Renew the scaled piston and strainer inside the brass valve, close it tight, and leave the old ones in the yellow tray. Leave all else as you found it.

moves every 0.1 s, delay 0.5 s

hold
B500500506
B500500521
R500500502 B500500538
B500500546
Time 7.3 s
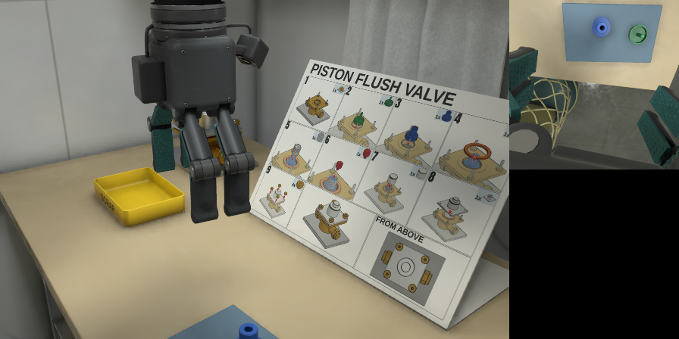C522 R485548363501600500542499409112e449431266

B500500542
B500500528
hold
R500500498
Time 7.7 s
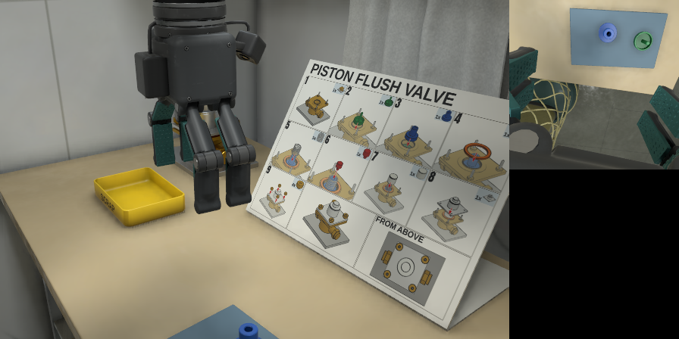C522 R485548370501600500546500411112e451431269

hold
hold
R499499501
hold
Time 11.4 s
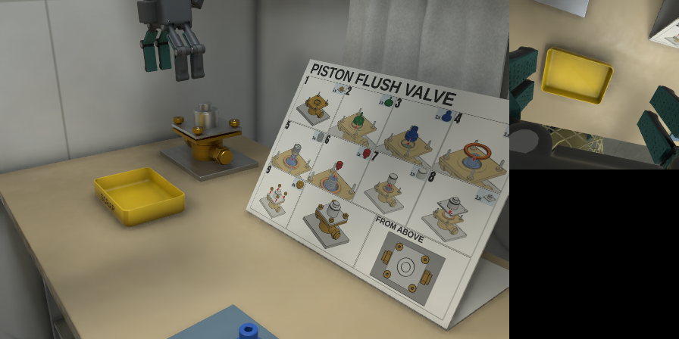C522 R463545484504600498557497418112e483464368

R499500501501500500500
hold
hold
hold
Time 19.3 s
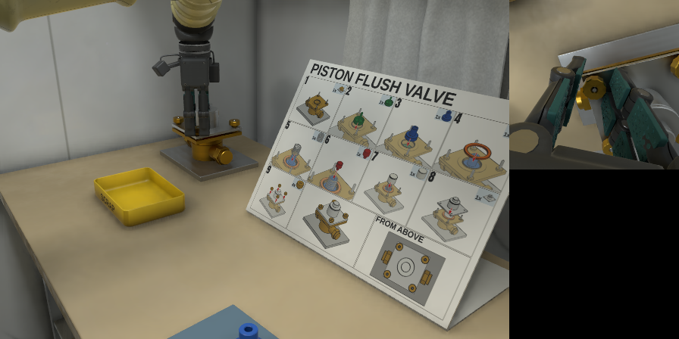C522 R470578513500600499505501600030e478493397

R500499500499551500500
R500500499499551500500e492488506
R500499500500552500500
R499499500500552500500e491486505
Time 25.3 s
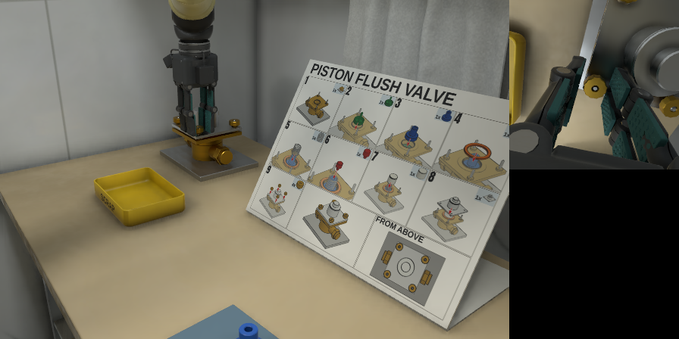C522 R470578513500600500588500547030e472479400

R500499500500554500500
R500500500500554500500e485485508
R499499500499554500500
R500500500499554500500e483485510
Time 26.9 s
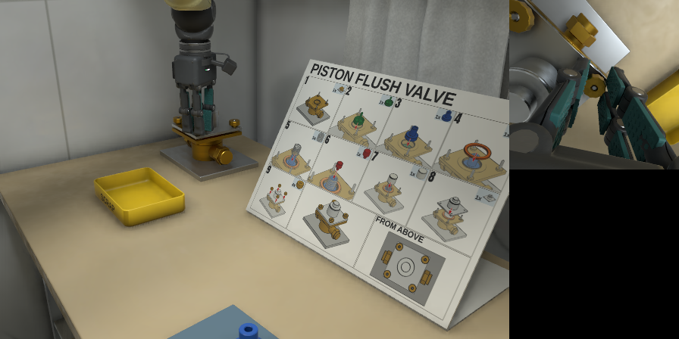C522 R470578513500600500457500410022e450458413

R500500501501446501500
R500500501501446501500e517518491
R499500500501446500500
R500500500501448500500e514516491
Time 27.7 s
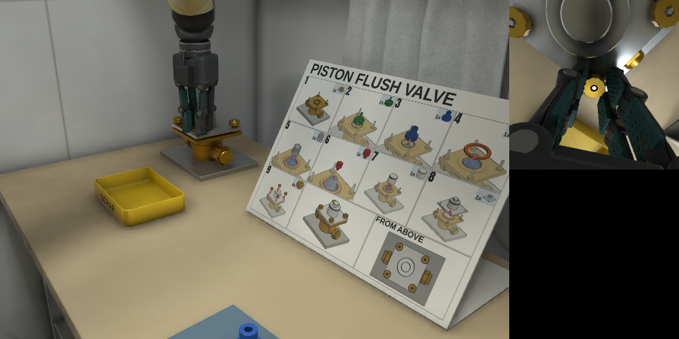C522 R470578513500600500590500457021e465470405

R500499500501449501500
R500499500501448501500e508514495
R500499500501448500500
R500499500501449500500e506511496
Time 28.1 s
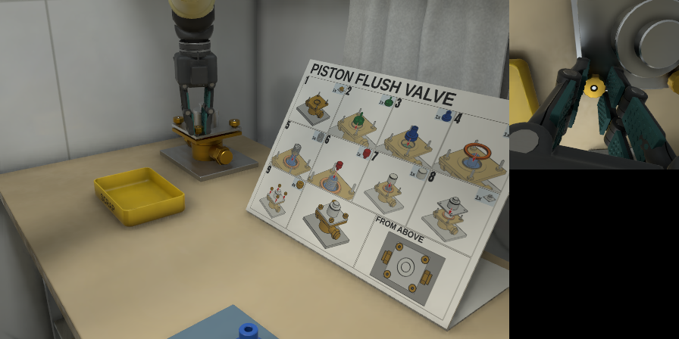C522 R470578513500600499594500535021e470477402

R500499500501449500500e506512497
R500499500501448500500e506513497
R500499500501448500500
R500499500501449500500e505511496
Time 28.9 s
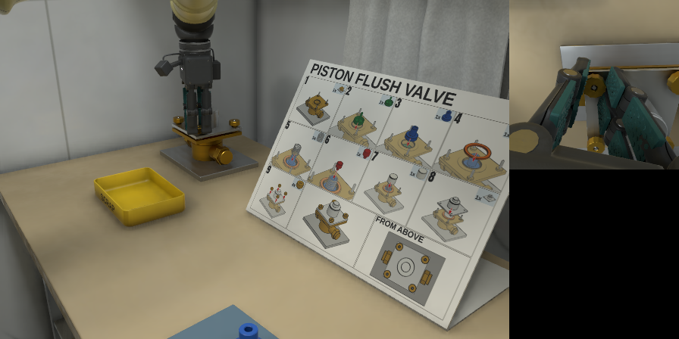C522 R470578513500600499463501593021e476488398

hold
R500499500500504500510
R500499499500510500509
R500500499500526500500
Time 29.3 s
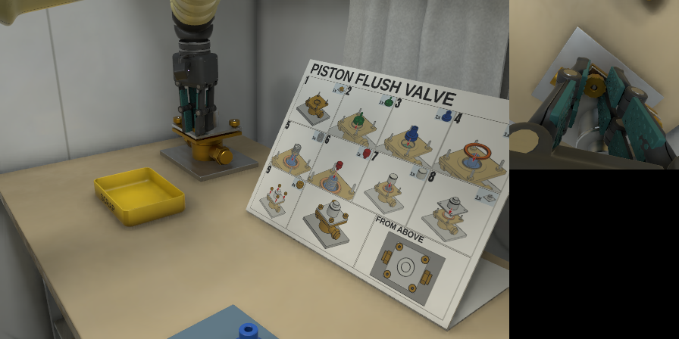C522 R470578513501600500416501555021e477491397

R499501500500543500500
R499500500500550500500
R499499500500551500500e496490503
R500499500499552500500
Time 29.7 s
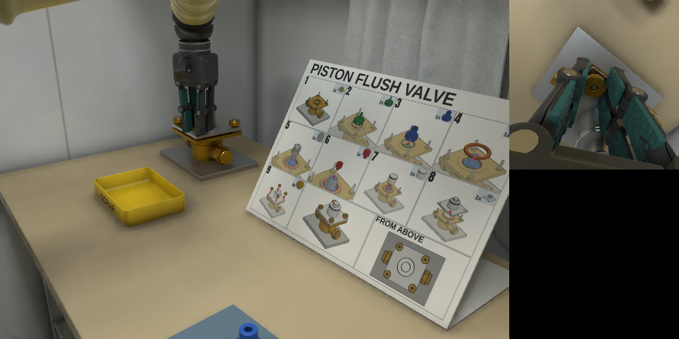C522 R471577513501600500418501558028e477491397

R500500500499552500500
R499499500500552500500e494488504
R499499500500551500500
R501500500500551500500e493488504
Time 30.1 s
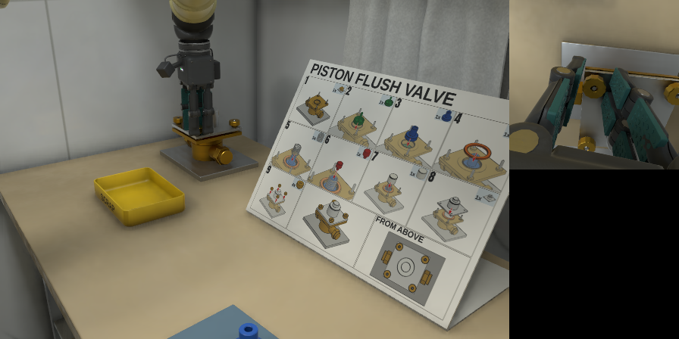C522 R470578513501600500469500595030e475486398

R500500500499551500500
R499500500499552500500e491487505
R499499500500552500500
R500499500500552500500
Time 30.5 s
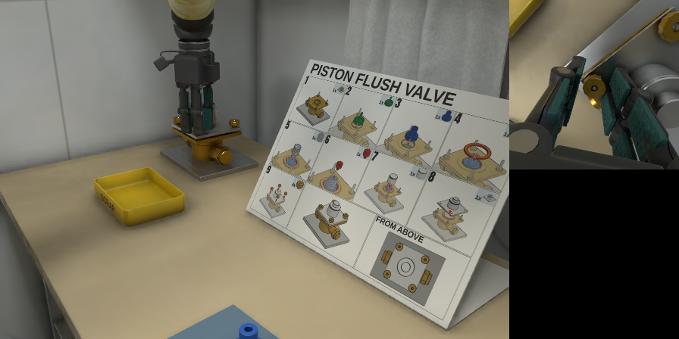C522 R470577513500600500547500588030e472481400

R500499500500553500500e489486507
R499500500499553500500
R500500500499554500500
R500499500500554500500e485484508
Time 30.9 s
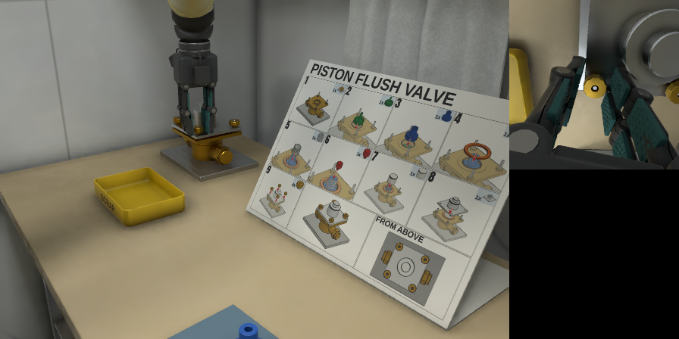C522 R470578513500600500598500519030e468473403

R499499500500554500500
R500500500499554500500e482486510
R500500500499553500500
R500500500500553500500e480486511
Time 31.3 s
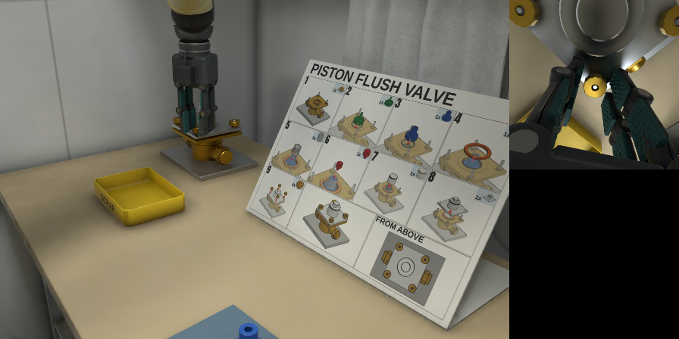C522 R470578513500600500586500450030e463468405

R499499500500554500500
R500499500500544500500e481489510
R500499501500522500500
R500500500500504500483
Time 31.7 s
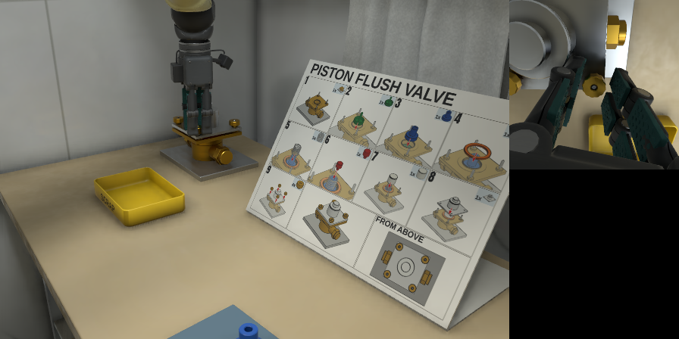C522 R470578513500600500521500402030e456462410

R501500500500496500500
R500500500500484500500
R500500500500464500500e516509492
R500500500500451500500e522513488
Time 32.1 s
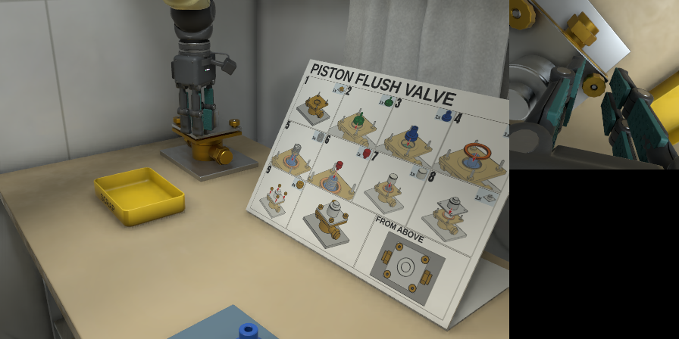C522 R470578513500600501453500412030e447456415

R500499500501446500500
R500499500501445500500e522516488
R500499500501446500500
R500499500501446500500e520517489
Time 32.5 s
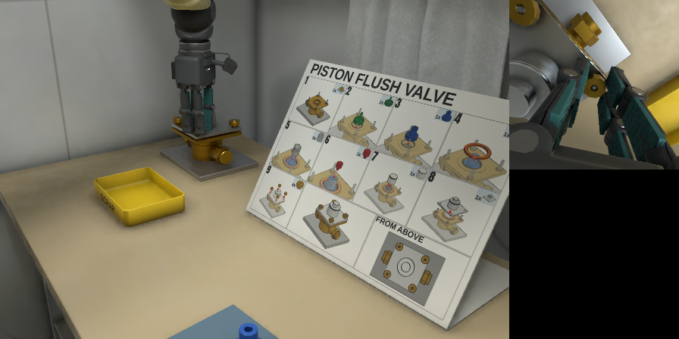C522 R470578513500600500469500405021e447456414

R500499500501446500500
R500499500501446501500
R500499501501446501500e516518491
R500499501501447501500
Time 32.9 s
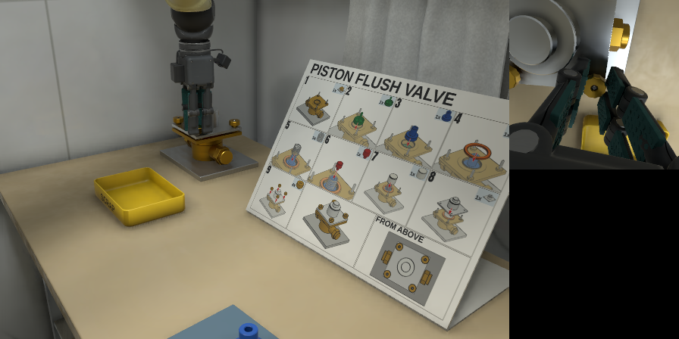C522 R470578513500600500548500412021e457462409

R500499500501448501500e513516492
R500499500501448501500
R500499500501448501500e512516492
R500499500501448501500
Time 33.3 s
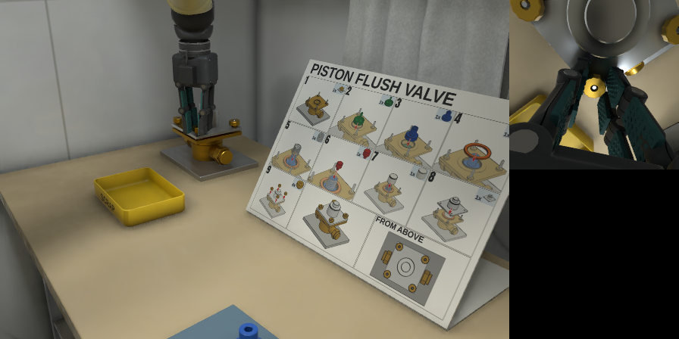C522 R470578513500600499597499477021e464469405

R500499500501448501500e510515493
R500499500501449500500
R500499500501449500500e508513494
R500499500501449500500
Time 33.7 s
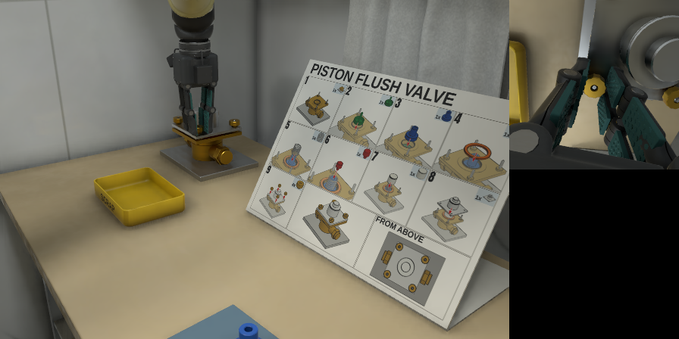C522 R470578513500600499584500554021e469476402

R500499500501448500500e506511496
R500498500501448500500
R500498500501449501500e506512496
R500498500501449501500
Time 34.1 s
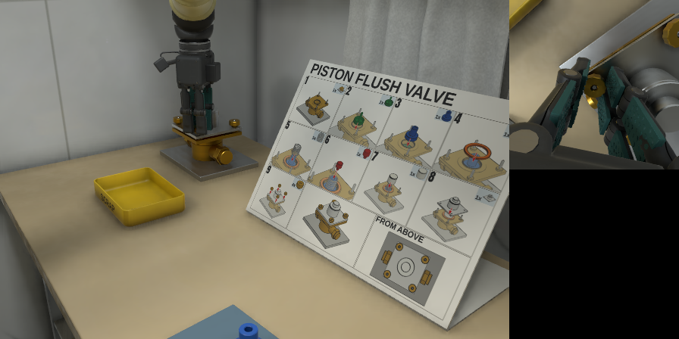C522 R470578513500600499510500599021e474483399

R500498500501448500500e507517495
R499498500501449500500e510529494
R500497500501464501500e509526493
R500499499500485500500
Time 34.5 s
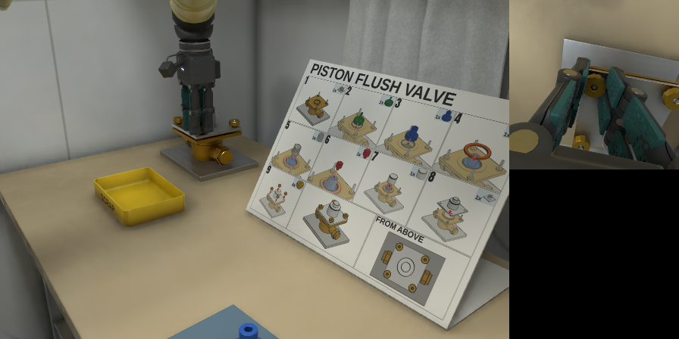C522 R470578513501600499444501583021e475487398

R499499500
R499499500
hold
hold
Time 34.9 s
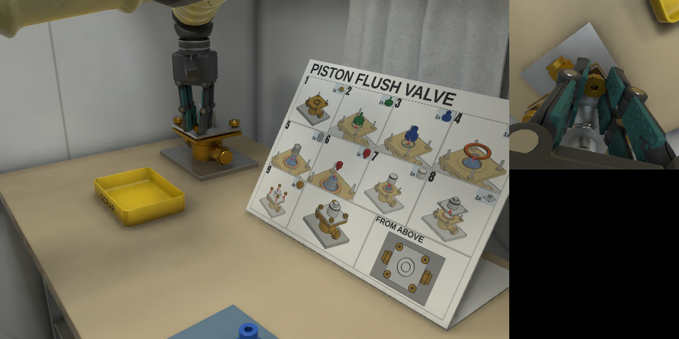C522 R470577513500600500402500522021e478495396

hold
hold
hold
R499499500
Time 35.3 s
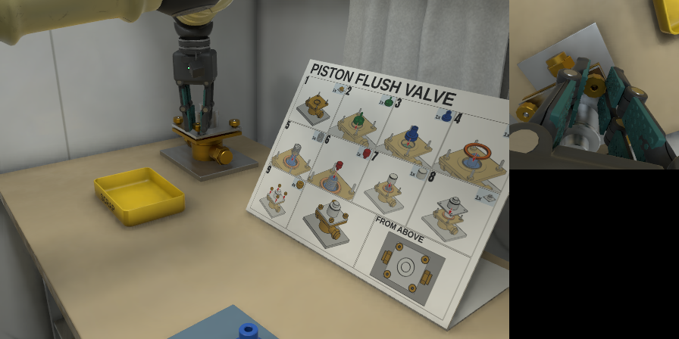C522 R471576513501600500401501515021e479498395

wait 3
R500490500
R500480499500503500500e501492496
R499472494500520500500e502486494
R499472488500539500500e503477488
R499477479500546501500e507476481
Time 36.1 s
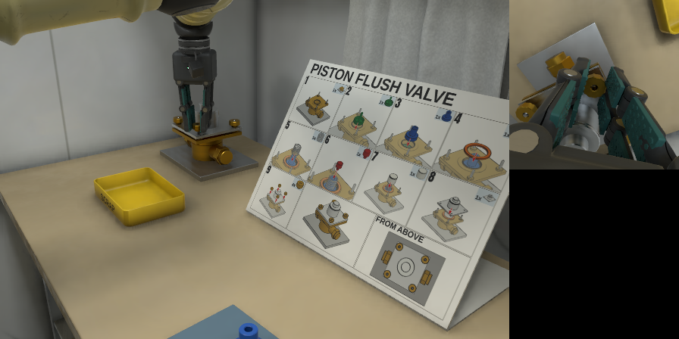C522 R470576513501600500401501516021e479498395

R500484471499546501500e510479474
R500493466499546501500e511482471
R499501464499546500500e511485470
R499509466499547500500e504474476
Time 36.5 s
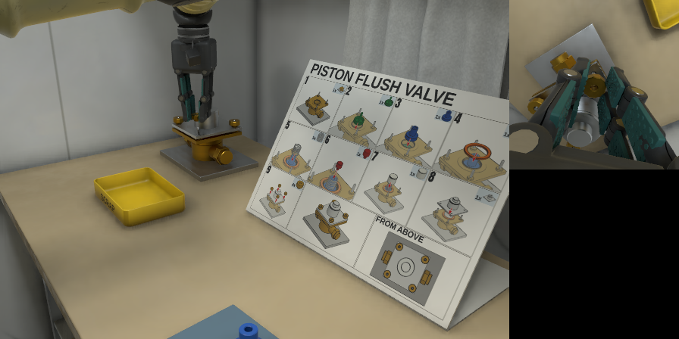C522 R470569512501600500404501529021e480494394

R499517472499547501500e499473484
R499524480499548501500e500488492
R499533488499548500500
R500540494500549500500e498503507
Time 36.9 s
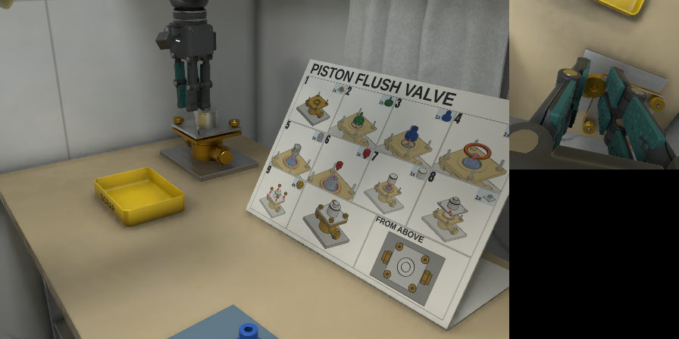C522 R470562498501600500454500589021e485482379

R500544498500550500500e498510511
R499543500500548500500e497512515
R499540500500543500500e497510513
R500533500500532500500e497508511
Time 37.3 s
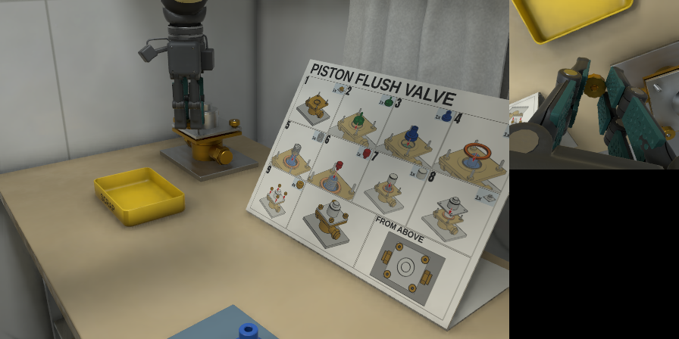C522 R469569488500600500516500599021e485475375

R499524500500515500500e498509509
R500515500e500508504
R500506499e501505501
hold
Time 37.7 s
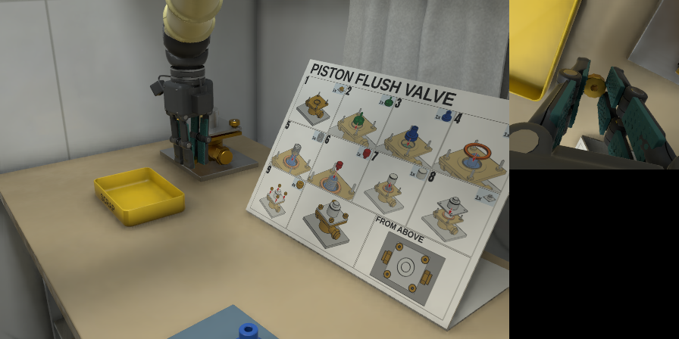C522 R469588486500600500579500561021e483479380

hold
hold
R500500501500500500513
hold
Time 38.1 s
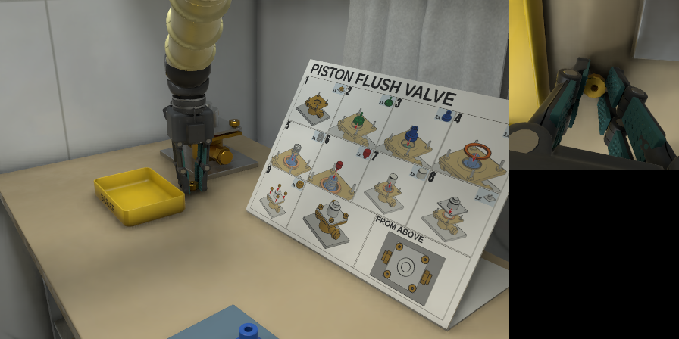C522 R469600487500600500593500536021e483483383

R500499500
hold
hold
hold
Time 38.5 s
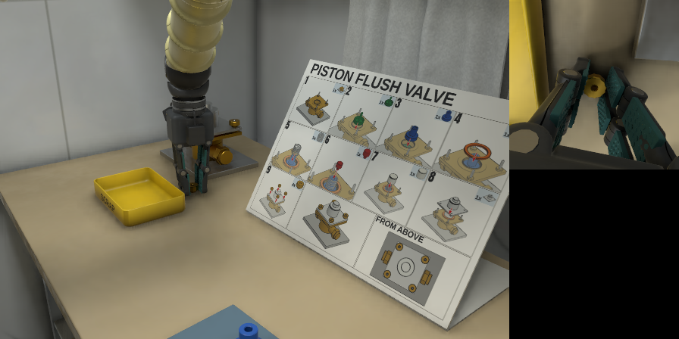C522 R469600486500600500593500536021e483483383

R500492500
R500482500500503500500
R499470500500517500500e496478495
R499462500500532500500e494471493
R500455500499540500500e490465494
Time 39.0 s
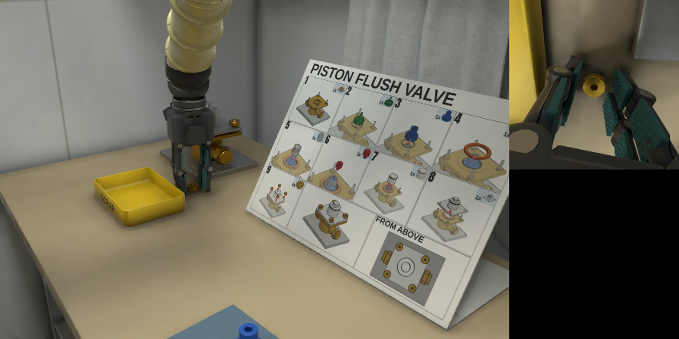C522 R469600486500600500593500536034e483483383

R500454501499544500497e487463496
R500457507499546500500e484465502
R501463513499546500500e481470509
R502472522499546500500e479479518
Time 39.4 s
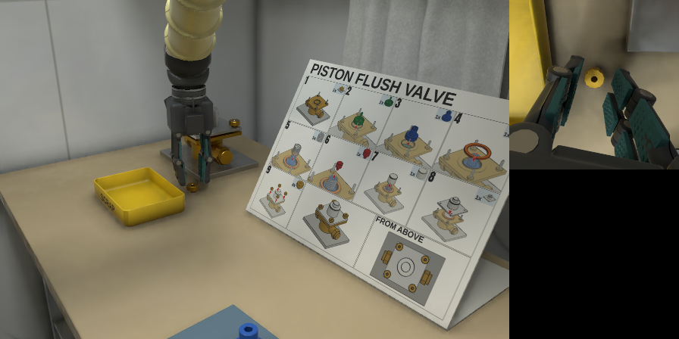C522 R469592486500600500597500525034e482477382

R503481530500546500500e477487526
R504490539500546500500e475496535
R504496545500546500500e474504542
R504500548500545500500e473510544
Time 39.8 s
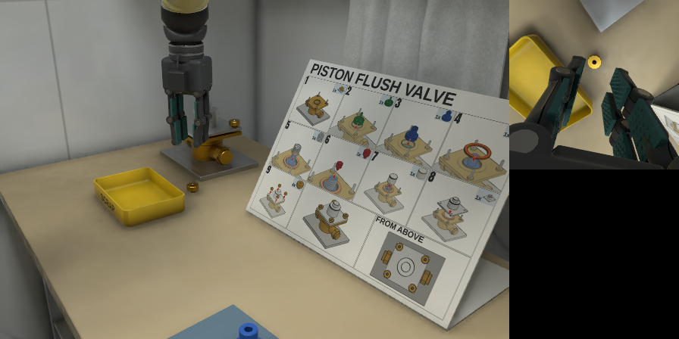C522 R469571488500600500588500452031e474458382

R505500549500545500500e472515544
R506500548500545499500e471520544
R505501548500546499500e470525544
R505502549500545499500e469532543
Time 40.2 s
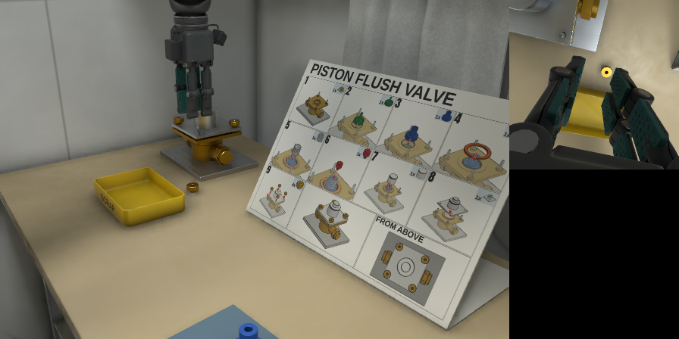C522 R471563500500600500543500410031e466455392

R505502547500544499500e469538542
R504502539501538499500
R503503529501528499500
R502502515501515499500
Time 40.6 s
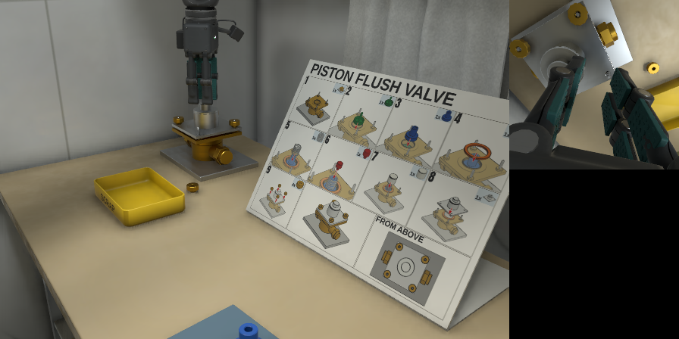C522 R473563521499600499475499403031e454462412

R501502504500505499500
hold
R500500499
R500501500
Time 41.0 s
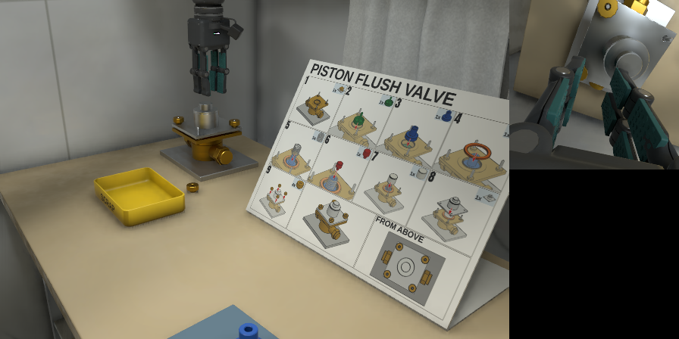C522 R475563541499600499421499439031e441478430

R501508500
R501516500501500499500
R501522500
R500523500
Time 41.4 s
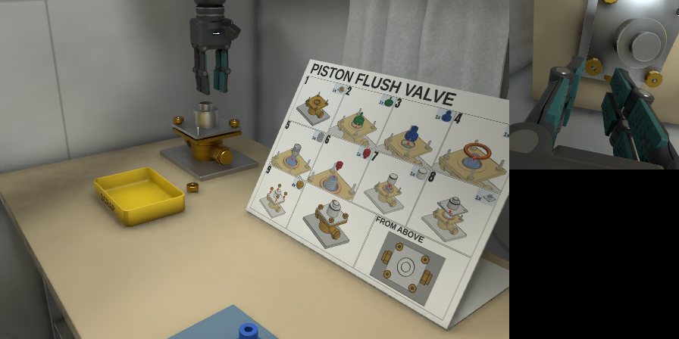C522 R476564545500600500413499450031e438484434

R500522500
R500519500
R500511500
R499504499
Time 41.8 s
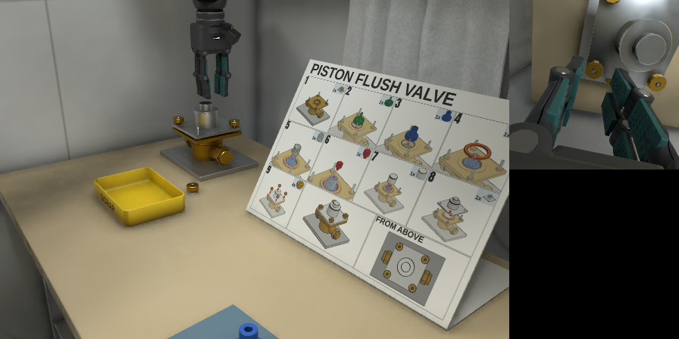C522 R476567545500600500413500450031e438485434

hold
hold
hold
R500500500500500500482
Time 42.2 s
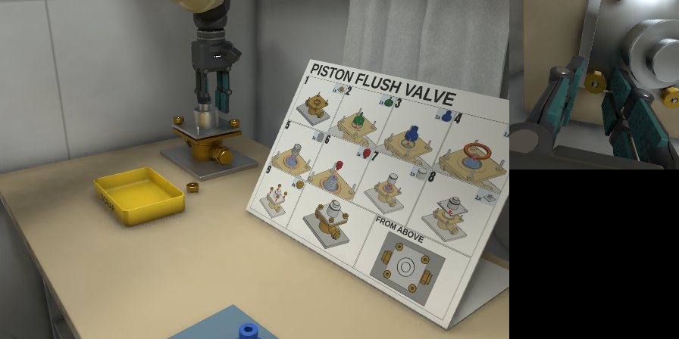C522 R476577545501600500413501450031e439490435

hold
hold
hold
hold
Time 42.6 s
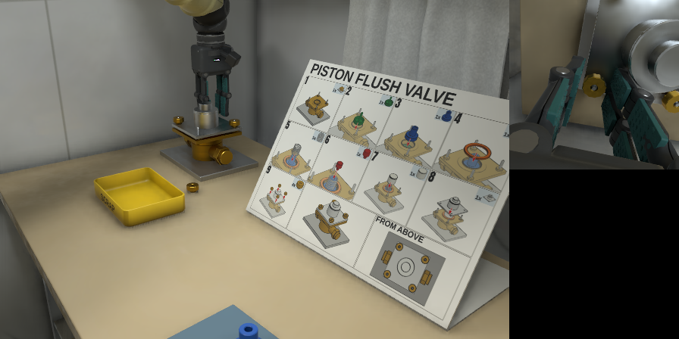C522 R476578545501600501413501450031e439490435

hold
R499499500500477500500e515512494
R499499500500453500500e525522488
R499499500501446501500e526526487
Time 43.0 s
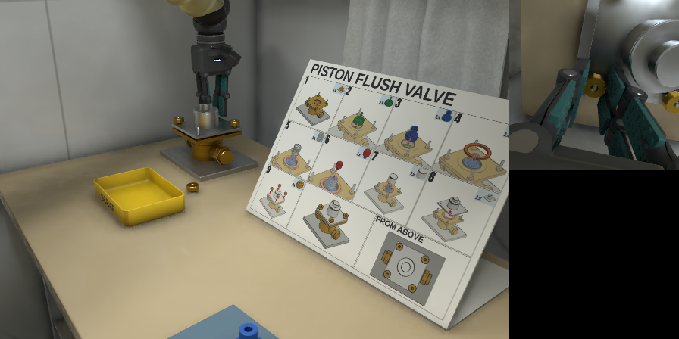C522 R476578545501600501413501450021e439490435

R499499500501446502500e522530489
R499499501501447502500e516530492
R500499501501449501500e510523495
R500499501501450501500
R500499501501450501500
